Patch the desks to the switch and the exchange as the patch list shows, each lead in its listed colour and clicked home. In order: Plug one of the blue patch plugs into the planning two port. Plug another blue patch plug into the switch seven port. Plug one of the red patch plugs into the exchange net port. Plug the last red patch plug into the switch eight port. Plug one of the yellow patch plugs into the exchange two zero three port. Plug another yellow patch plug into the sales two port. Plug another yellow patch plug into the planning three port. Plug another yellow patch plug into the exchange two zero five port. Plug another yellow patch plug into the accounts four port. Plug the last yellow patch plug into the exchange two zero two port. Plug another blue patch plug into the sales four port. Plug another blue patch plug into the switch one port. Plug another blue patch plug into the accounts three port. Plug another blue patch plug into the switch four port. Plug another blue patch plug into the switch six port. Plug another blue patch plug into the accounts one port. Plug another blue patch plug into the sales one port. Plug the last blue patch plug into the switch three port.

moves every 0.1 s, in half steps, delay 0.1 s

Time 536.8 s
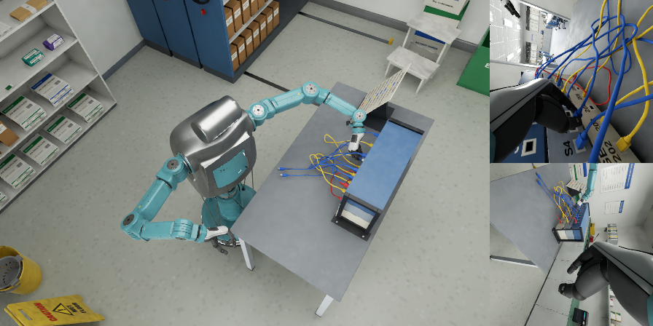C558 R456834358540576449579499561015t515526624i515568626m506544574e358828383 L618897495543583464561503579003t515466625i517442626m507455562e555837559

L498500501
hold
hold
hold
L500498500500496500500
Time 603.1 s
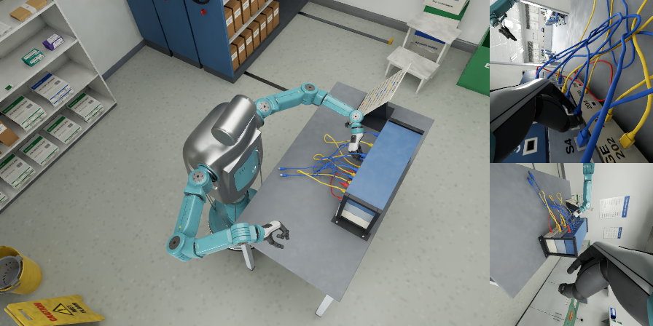C558 R510834363554576463558499581015t515526624i515568626m506544574e409827359 L619897495549578460560504580002t517465624i519441627m507454562e554849570

hold
Lm500500501
hold
hold
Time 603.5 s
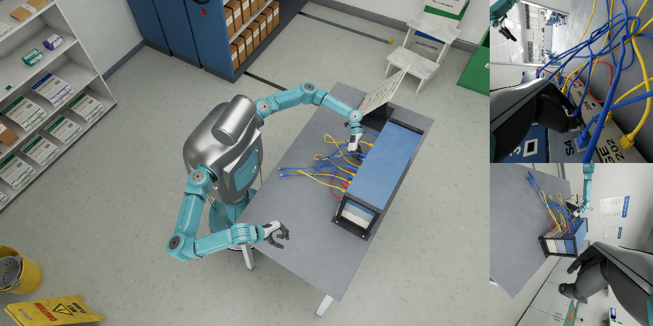C558 R510834363554576463558499581015t515526624i515568626m506544574e409827359 L619898495548578460560504580003t515465624i515441626m507454563e554849570

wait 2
L502502503498500501500
L505502504498500504500
L505502501
L509500495
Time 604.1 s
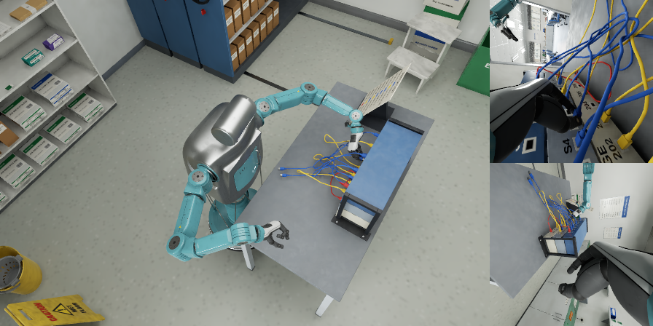C558 R510834363554576463558499581015t515526624i515568626m506544574e409827359 L620898496547578460560506580003t515465624i515441626m507454563e555849569

L508500493
L508500493
L509498495
L512498493t501484495i503519493
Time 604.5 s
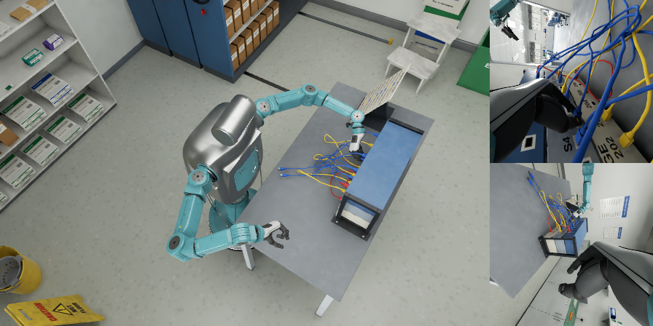C558 R509834363554576463558499582015t515526624i515568626m506544574e409827359 L621898494547579459560506580002t516465624i515441626m507454563e556850567

L514500492t501481494i504522492
L502502499500500500500t501478492i505525490
L502502503t500476490i505527488
hold
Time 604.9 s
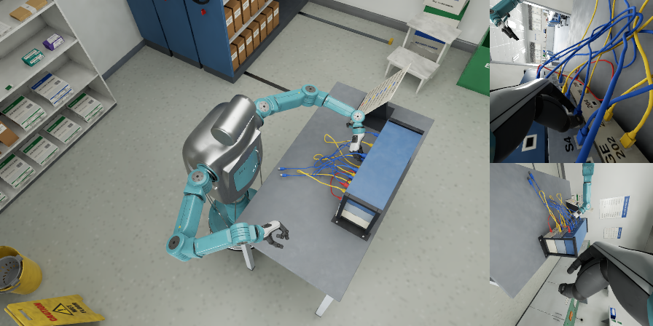C558 R510834363554576463558499581015t515526624i515568626m506544574e409827359 L621898494546579459560506580002t517465625i515441627m507454563e556850567

hold
hold
L502500499
Lt501474489i505529487
